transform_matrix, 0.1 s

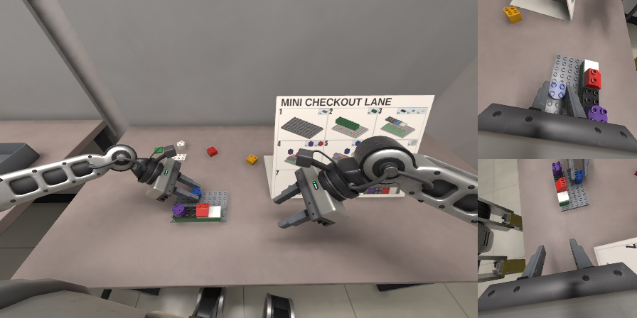R 307 -50 106, -12 58 -81, 98 21 0, 48. L 361 197 33, 14 -68 -72, -98 -20 0, 30. Base. Camera 119 15 456, 68 13 -72, 19 -98 0
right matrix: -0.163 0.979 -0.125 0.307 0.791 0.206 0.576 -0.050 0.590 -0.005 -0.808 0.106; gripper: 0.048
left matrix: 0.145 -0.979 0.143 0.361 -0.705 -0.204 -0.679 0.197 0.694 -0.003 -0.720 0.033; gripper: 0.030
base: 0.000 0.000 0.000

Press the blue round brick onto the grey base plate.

right matrix: -0.163 0.979 -0.125 0.307 0.791 0.206 0.577 -0.050 0.590 -0.005 -0.807 0.106
left matrix: 0.151 -0.979 0.137 0.360 -0.704 -0.204 -0.680 0.196 0.694 0.006 -0.720 0.028; gripper: 0.020
